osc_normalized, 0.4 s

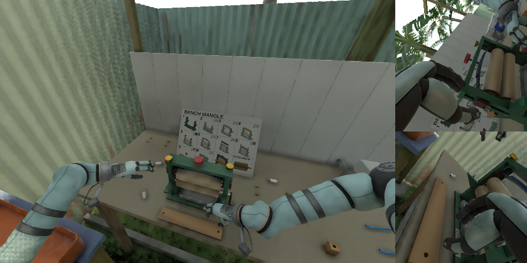R 390 -92 72, 17 18 -97, 63 73 24, 36, tips 13 15 104, 18 64 105, 3 65 105. L 498 150 219, 45 -48 -75, -7 82 -56, 41, tips 13 -13 104, 18 -66 105, 3 -66 105. Base. Camera 108 -6 643, 84 -7 -54, -8 -100 0

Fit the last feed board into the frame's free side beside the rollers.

[-0.102, -0.138, -0.073, -0.077, -0.486, 0.227, -0.01, 0.000, 0.000, 0.000, 0.000, 0.000, 0.000, 0.000, 0.000, 0.000, -0.151, -0.150, -0.581, 0.148, -0.046, -0.434, 0.00, 0.000, 0.000, 0.000, 0.000, 0.000, 0.000, 0.000, 0.000, 0.000, 0.000, 0.000, 0.000]
